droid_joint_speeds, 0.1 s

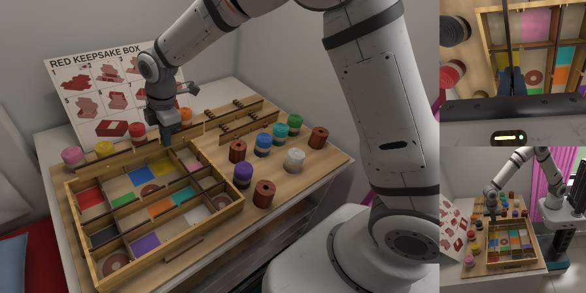R joints -22 32 99 2 48 111, 567 214 132, 0 2 -100, -100 -1 0, 3. Torso joints 520. Base. Camera 75 399 593, 58 -44 -68, -57 -82 5

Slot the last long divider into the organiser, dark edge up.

[-0.20, 0.02, 0.09, 0.00, -0.12, 0.19, 1.00, 0.000, 0.000, 0.000, 0.00]
